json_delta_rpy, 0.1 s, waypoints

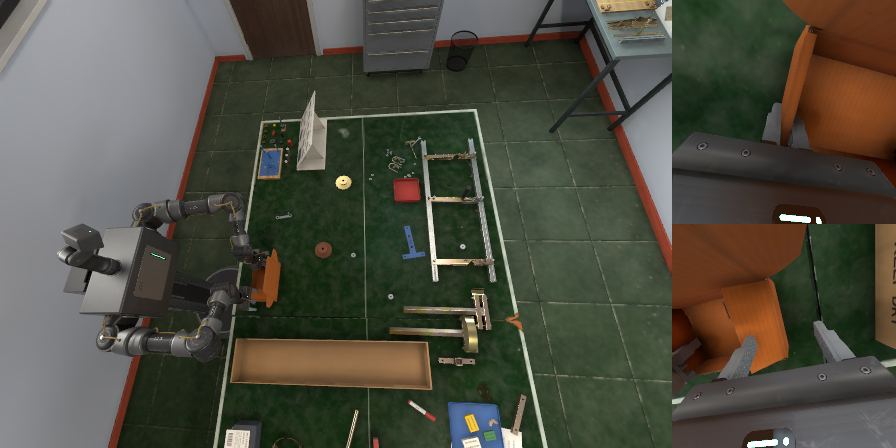R 474 -84 114, 21 -1 -98, -4 -100 1, 80. L 482 137 24, 21 -1 -98, -4 -100 0, 9. Base. Camera 1055 -253 1584, -10 37 -93, 99 0 -10

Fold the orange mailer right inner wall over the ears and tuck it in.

{"right": {"position": {"x": 1.4, "y": 19.3, "z": -31.3}, "rotation": {"roll": 0.3, "pitch": -0.1, "yaw": -0.5}, "grip": 0.73}, "left": {"position": {"x": 0.2, "y": -0.5, "z": -1.6}, "rotation": {"roll": 0.1, "pitch": 0.2, "yaw": -0.1}, "grip": 0.00}}
